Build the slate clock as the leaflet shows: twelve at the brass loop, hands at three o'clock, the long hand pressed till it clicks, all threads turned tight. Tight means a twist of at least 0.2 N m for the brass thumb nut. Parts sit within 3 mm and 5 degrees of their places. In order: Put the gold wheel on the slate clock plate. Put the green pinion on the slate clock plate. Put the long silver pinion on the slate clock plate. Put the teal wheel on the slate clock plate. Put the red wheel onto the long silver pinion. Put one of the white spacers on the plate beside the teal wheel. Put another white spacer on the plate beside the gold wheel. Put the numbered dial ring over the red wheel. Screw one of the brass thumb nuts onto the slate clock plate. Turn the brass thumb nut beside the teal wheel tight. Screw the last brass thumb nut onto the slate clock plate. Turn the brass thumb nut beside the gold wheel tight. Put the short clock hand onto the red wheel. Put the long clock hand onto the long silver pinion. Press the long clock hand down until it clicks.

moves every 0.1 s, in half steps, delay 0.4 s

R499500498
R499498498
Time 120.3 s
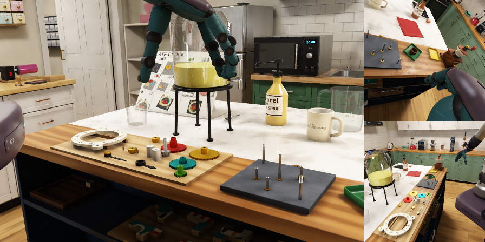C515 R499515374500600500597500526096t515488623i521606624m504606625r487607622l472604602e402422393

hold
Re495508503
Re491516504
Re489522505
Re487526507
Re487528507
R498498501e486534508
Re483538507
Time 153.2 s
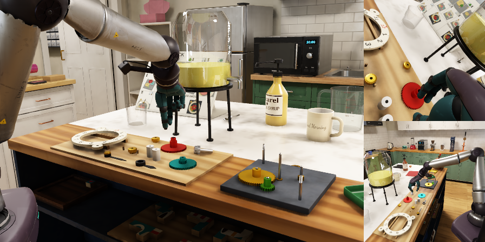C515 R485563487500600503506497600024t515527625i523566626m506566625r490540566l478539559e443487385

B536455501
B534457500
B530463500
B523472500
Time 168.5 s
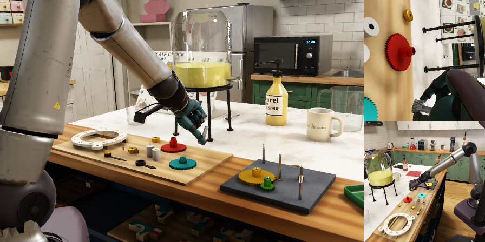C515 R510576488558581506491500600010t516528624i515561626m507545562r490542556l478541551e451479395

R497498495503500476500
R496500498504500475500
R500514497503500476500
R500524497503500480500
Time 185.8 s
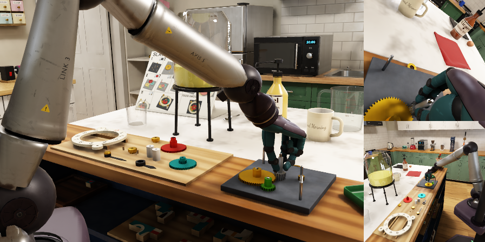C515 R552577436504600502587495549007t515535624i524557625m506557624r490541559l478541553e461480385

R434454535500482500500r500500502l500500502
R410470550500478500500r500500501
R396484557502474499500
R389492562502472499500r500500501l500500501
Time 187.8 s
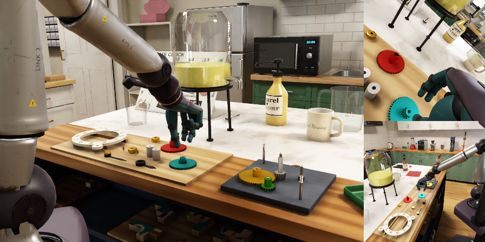C515 R496571469503600506554493584029t515525624i524569625m506569625r490540566l478539560e441475378

R499522498
R499542498
R499552498
R498550497
R498538497
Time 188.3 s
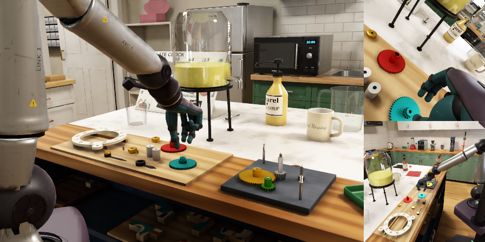C515 R496572469503600506554493584029t515525624i524569625m506569625r490540566l478539560e442475378

R499520496
R500510497
hold
hold
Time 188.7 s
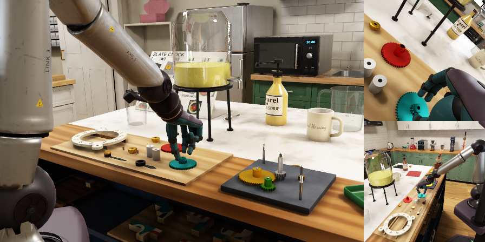C515 R496580469503600506554493584029t515525624i524569625m506569625r490540566l478539560e445475382

R499498498
hold
Rt500505500i500496500m501495500
hold
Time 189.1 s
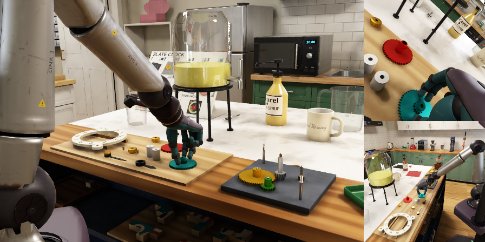C515 R496583469503600506554493584029t515525624i524569625m506569625r490540566l478539560e446476384

Rt500505500i500496500m500495500
Rt500504500i500496500m500495500
Rt500504500i500496500m500495500
Rt500504500i500496500m500495500
Rt500504500i500496500m500495500
Rt500499500i500496500m500495500
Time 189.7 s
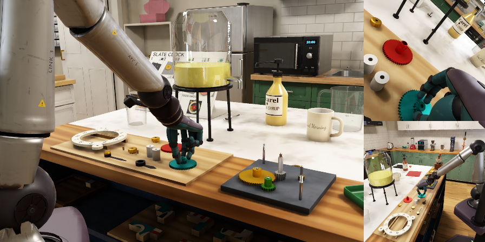C515 R496582469503600506554493584019t515530624i524565625m506563625r490540566l478539560e446476384

Ri500495500m500500499
Ri500495500m500500499
Ri499495500
Rt500505499i499499499m500497499
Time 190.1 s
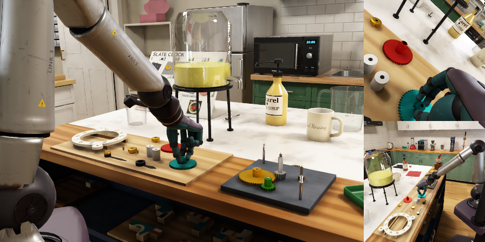C515 R496582469503600506554493584011t515533625i524560625m507558626r490540566l478539560e446476384

Rt501509498i499498499m500496499r500500498l501501498
Rt501507498i499499499r500500497
R499492498t501507498i499498499l501500497
R499480498t501508498i499497498m499496498r500500497l500500498
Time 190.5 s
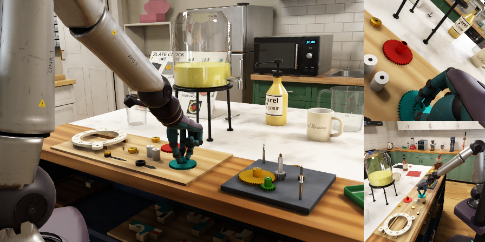C515 R496582469503600506554493584011t515531625i524556626m507558625r490540566l478539560e446476384

R499456498t500508498i499496498r500500497l500500498
R500428497r500500497l500500498
R510408490500502500500r500500497l500501498
R529396482500506500500t500508498m500495498l501501498
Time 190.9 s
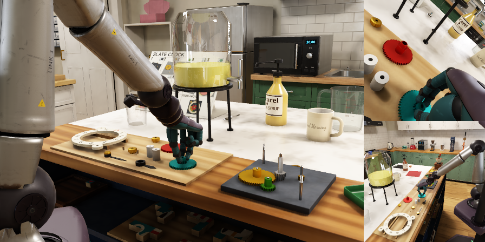C515 R496582469503600506554493584009t515533624i524557625m507557625r490540563l479539557e446476384

R556404468500512500500t500510497i499495499r500501497l500501498
R583424455500518500500t500511497m500494498l500501498
R604450445500524500500l500500498
R615472440500526500500m500494497r499501499l500501498
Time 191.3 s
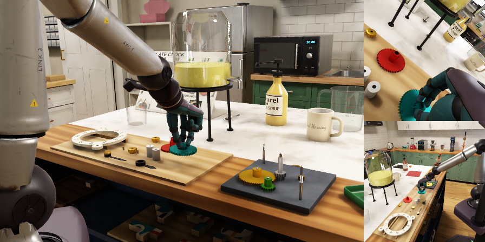C515 R497570469503600506554493584009t515533624i523557625m506557625r490540560l479540555e442475379

R618486438499528498500t499510497
R619494437499528498500
R619498437500528500500r500501499
R619498437500528500500
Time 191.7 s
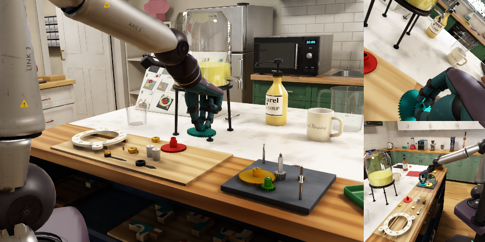C515 R511558462504600506563493577008t516534624i523557625m506557626r490541557l479541552e439474375

R619498437502528499500
R618500435500528497500e550514528
R615504437499528498500
R610508441499526498500
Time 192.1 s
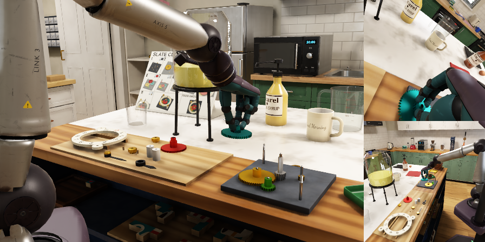C515 R532557451505600504575494566008t515534624i523557625m506557625r490542556l478542551e445475378

R590514450500522500500
R563518465502514499500
R535516477502508499500
R515510490
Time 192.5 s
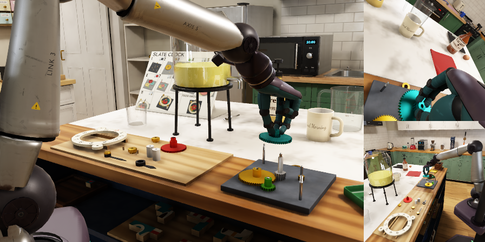C515 R553558441505600503585494552008t515534624i523557625m506557625r490542556l478542551e454477382

hold
hold
hold
hold
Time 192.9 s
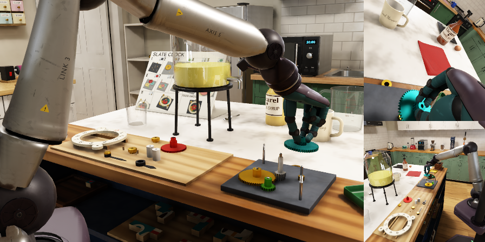C515 R564561436506600503589493545008t515534624i523557625m506557625r490542556l478542551e462480385

R497504500498500497500
R497508500495500493500
R497518500493500493500
R497526500493500493500
R498538497t499509497r500501500
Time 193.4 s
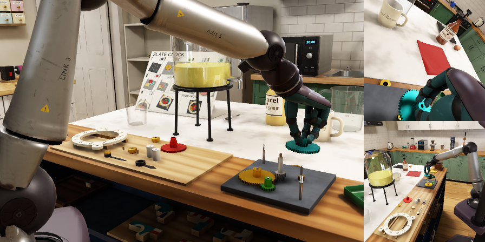C515 R564561435506600503589493545008t515534624i523557625m506557625r490542556l478542551e462480385

R496544498498500497500
R499540496
R498532497
R499522498
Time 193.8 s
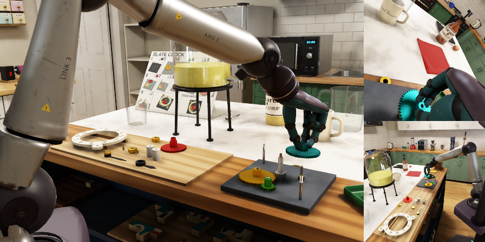C515 R564565436510599499589491545008t515534624i523557625m506557625r490542556l478542551e462480387

R499516498
hold
hold
hold
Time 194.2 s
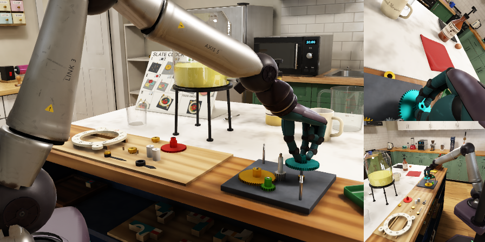C515 R564572435511599499589491545008t515534624i523556625m506557625r490543556l478542551e464481389

hold
R498504497
R498512497
R498518497
R499520498
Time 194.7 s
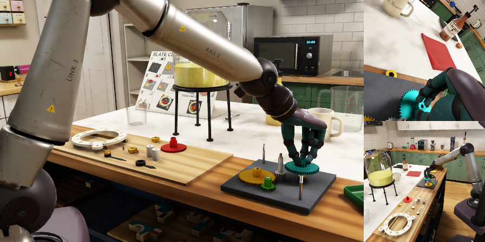C515 R564573436511599499589491545008t515534624i523556625m506557625r490543556l478542551e464482389

R499518498
R499514498
hold
hold
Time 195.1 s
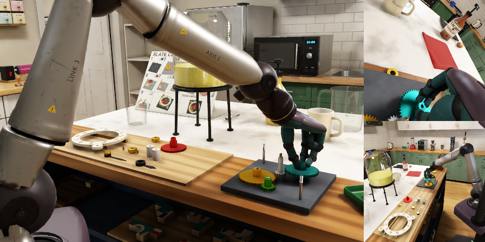C515 R564576435511599499589491545008t515534624i523556625m506557625r490543556l478542551e465482390

hold
Rt500505499i500498499m500497498
R498496497t500499500i500499500m500499500
R498486497t500498500i500502500m500502500
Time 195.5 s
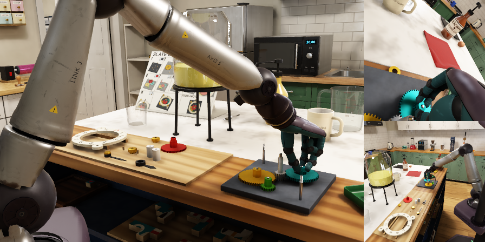C515 R564578436511599499589491545008t514534624i523556625m506557625r490543556l478542551e466483390

R499470498t500496500i500504500m500504500
R500442497t500490500i500512500m500512500r500499502l500499501
R497420500t500489500i500515500m500514500r500500504l500500503
R484416512500496500500t500493500i500511500r500499504l500499503
R464428528501492502500m500504500r500497504l501498506
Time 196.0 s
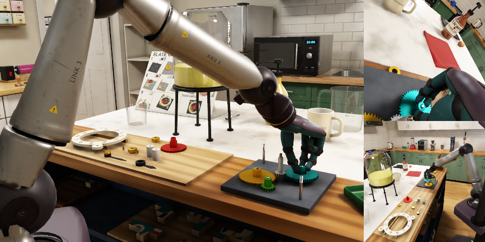C515 R564577436511599499589491545012t514531624i524558626m506558625r490543556l478542551e466483390

R438448554501484502500t501500500m500501500r500497504
R418468574500478503500r500498504l500500503
R401484585500474503500r500500502l500500502
R398492591501472504500r500500502
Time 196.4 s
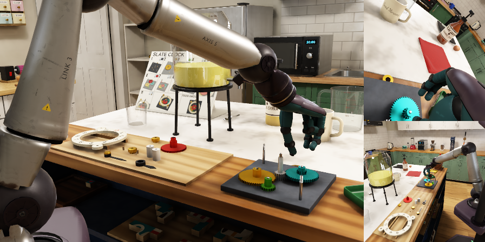C515 R563565437511599499588491546036t514522624i524572625m506572625r490542560l478541554e462481388

R396496592501472504500
R396498592501470504500r500501501
R396498592501470504500r500501501
R396498592502472503500
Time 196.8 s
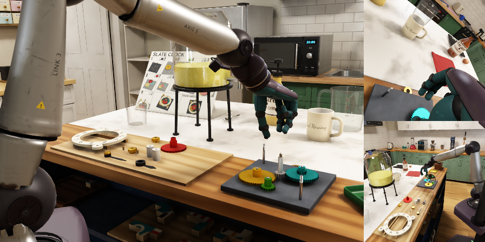C515 R549560449510600500582492557036t515522624i524572625m506572625r490540564l478540559e455478386

R395498590502472503500
R395498590501472502500
R396500592501472502500
R396502592502472503500
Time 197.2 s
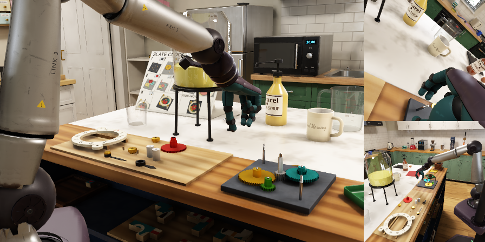C515 R531560466507600502571494570036t515522624i524572625m506572625r490540566l479539559e451477386

R396506592501472504500
R398510591501472504500
R401520585501474502500
R413528577501476502500
